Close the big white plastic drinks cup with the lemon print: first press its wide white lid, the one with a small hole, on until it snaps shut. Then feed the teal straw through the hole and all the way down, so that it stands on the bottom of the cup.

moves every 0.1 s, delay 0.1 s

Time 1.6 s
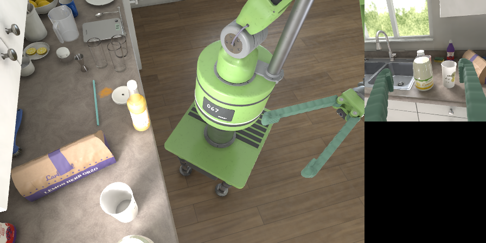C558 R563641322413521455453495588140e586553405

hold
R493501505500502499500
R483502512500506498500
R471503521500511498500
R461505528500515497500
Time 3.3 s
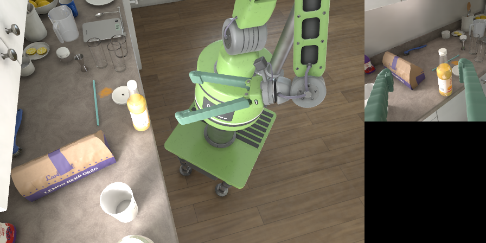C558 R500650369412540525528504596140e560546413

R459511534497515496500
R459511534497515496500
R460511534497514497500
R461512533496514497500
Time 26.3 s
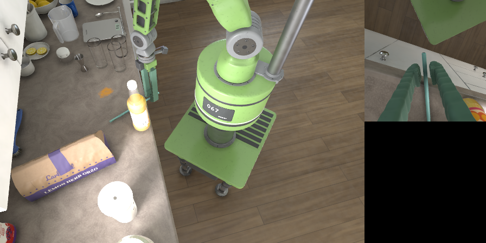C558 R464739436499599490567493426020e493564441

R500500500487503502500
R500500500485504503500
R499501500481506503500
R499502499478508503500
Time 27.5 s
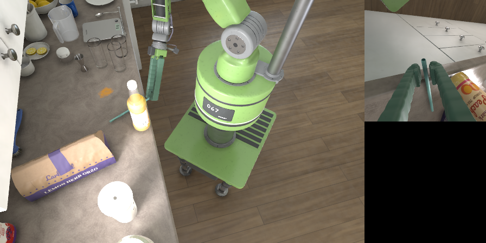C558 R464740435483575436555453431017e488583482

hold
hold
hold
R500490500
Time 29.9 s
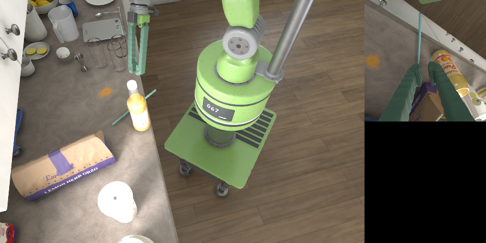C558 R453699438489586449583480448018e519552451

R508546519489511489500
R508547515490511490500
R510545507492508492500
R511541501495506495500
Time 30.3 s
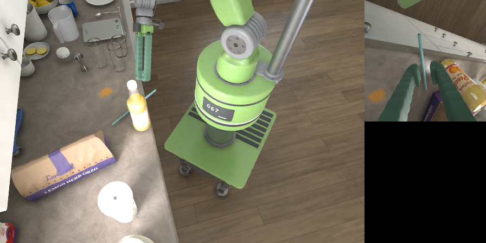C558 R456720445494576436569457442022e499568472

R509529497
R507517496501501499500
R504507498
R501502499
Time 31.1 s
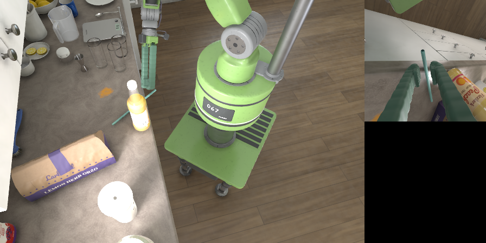C558 R460731444494575434565453441022e492578480

R507518494
R507517494
R506513495
R503508497
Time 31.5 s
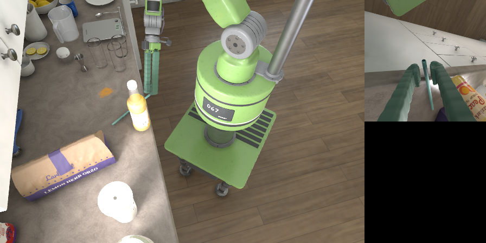C558 R463739441494575434565453441022e488583482

R502504499
hold
hold
R499500500500500500485
hold
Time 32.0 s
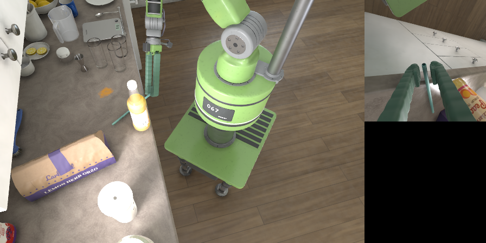C558 R464740441494575434565453441022e487584482

R500500500
hold
hold
hold
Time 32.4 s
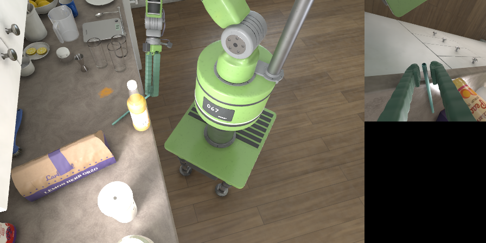C558 R464740441494575434565453441021e487585482

hold
hold
hold
R500500500500500500497
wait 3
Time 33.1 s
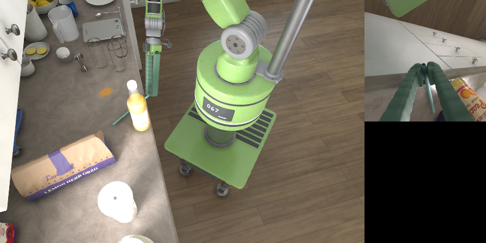C558 R464740441494575434565453441008e487584482

hold
hold
hold
R500489500
R499477500
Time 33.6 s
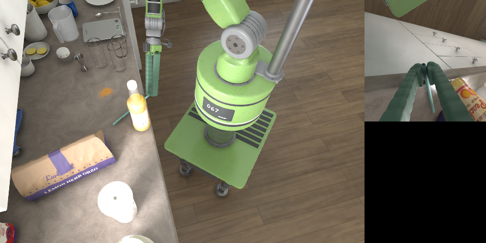C558 R464740441494575434565453441008e487584482

R497463501501499502500
R493453503502497504500
R490448504505495506500
R488447502506493508500
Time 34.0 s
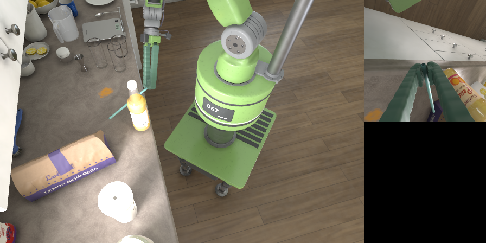C558 R462728441493576435567456440008e496572475

R486448500508490509500
R484449497509488509500
R482450491511486510500
R481452486513484510500
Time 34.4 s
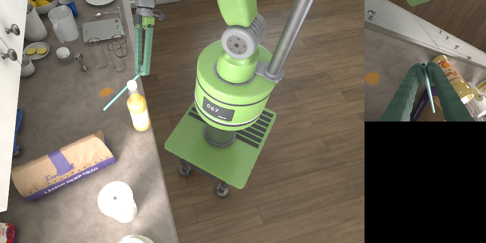C558 R456702442490583445580474446008e514555459

R481455480514482510500
R480458474514481509500
R479461469513480509500
R480464465513480509500
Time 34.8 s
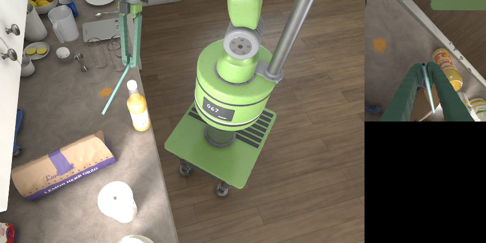C558 R447682433490592462594497467008e530547442

R483467461513480509500
R485470458513479509500
R487472457513479509500
R488473456513479509500
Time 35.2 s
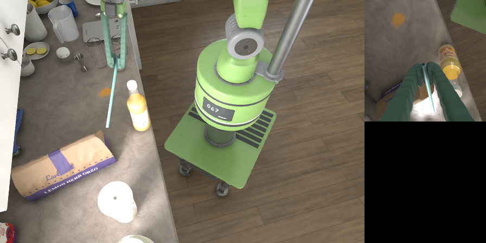C558 R440667416486597480599514499008e538545435

R491474454512479510500
R493476453512479510500
R495477452512479511500
R496478451512479511500
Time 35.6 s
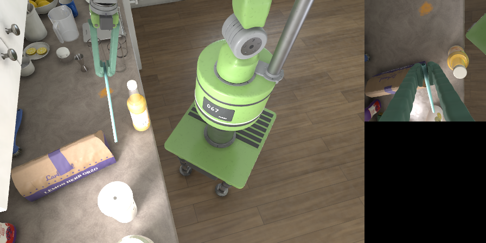C558 R436656398477597494592523530008e542545430

R499477451511479512500
R501478450510479512500
R503478450509479512500
R505479450509479512500
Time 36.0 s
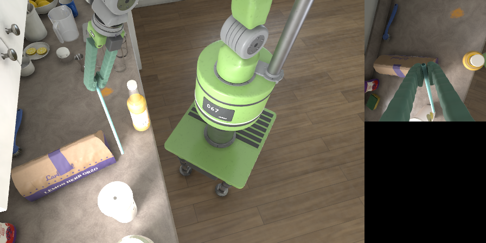C558 R435645374459591504569529566008e544545427

R508480451509479513500
R510480452508478513500
R511481452508478513500
R512482453508478513500
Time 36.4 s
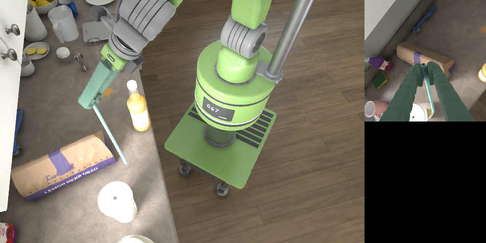C558 R438635352441581500538528588008e546545424

R513483453508478513500
R514484455508478514500
R514486456508478514500
R515489457509478513500
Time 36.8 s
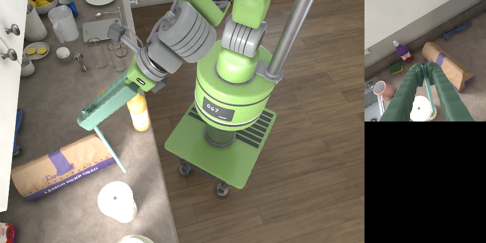C558 R444628331427567489502519598008e548545422

R514495458508479512500
R512500462507481511500
R506506474505487507500
R500509486502493504500
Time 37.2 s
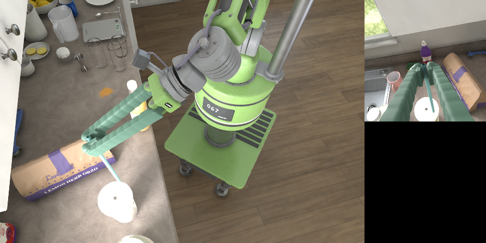C558 R450625313421555473470503595008e549545419

R498507494
R499503499
hold
hold
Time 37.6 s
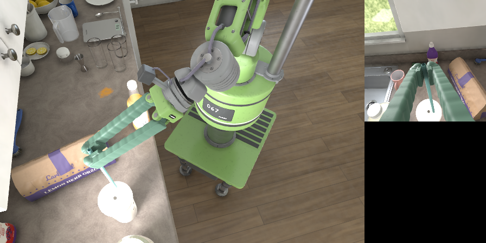C558 R450628309421553470464500593008e548546417

hold
hold
R498503493
R497507486
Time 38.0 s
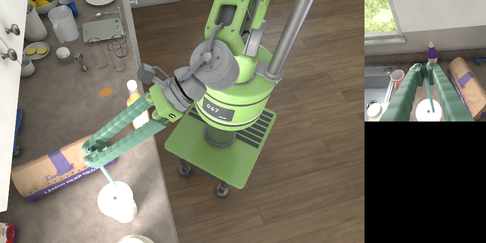C558 R450628309421553470464500593008e548546417

R497513484
R497514488
R498511495500499500500
R500509499
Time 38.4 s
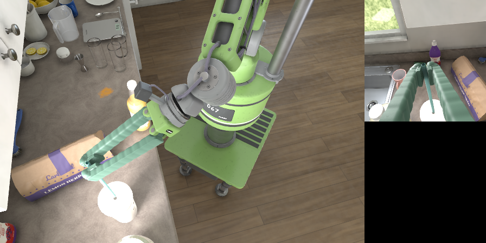C558 R449633303421553470464500593008e546547410

R500508500
R500507499
R500506500
R500506500
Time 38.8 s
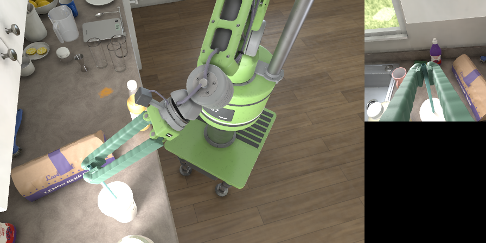C558 R449636303421553469464500593008e545548409

hold
hold
hold
hold
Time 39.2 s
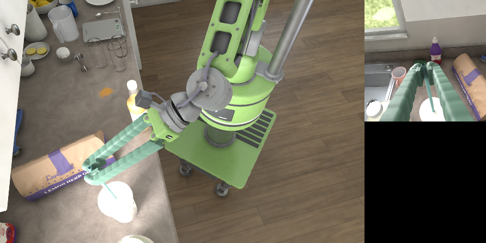C558 R449638303421553469464500593008e545548408

R500510500
R500521500
R500529500
R500533500
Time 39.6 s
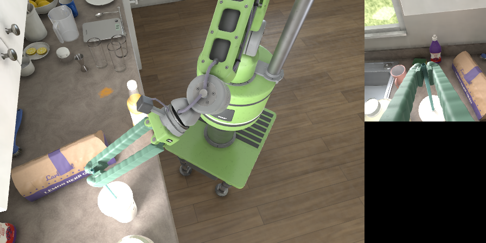C558 R449643303421553469464500593008e544549406

R500535500
R500535500
R500536501
R500535501
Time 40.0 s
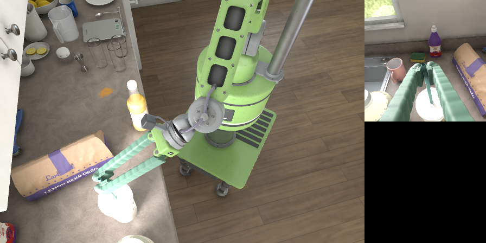C558 R449659303421553469464500593008e541552398

R500535500
R500534500
R500529500
R500521500
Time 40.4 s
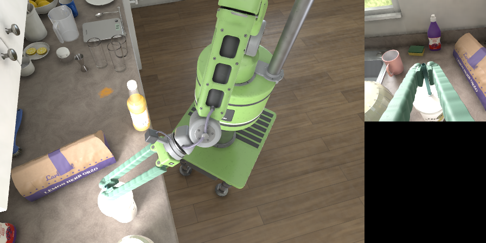C558 R449674303421553469464500593008e537556388

R500513500
R500507500500500500537
R500503500
hold
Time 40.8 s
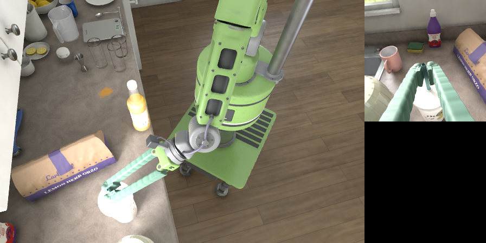C558 R449679303421553469464500593008e535559384

hold
hold
hold
hold
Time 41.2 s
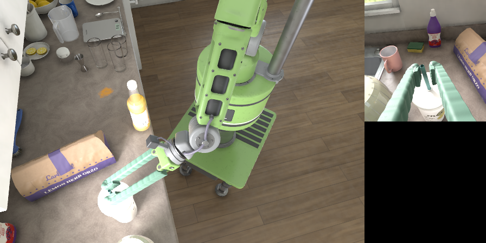C558 R449679303421553469464500593023e535559384

hold
hold
hold
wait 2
R509498504500500500525
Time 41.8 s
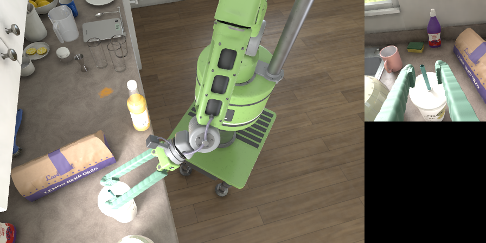C558 R449679303421553469464500593045e535559384

R519493508
R528485511
R534479512
R533473513
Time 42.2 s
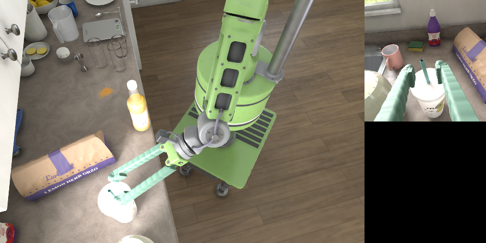C558 R454677306421553469464500593045e540556388

R530470512
R522475509
R514482506
R507491502
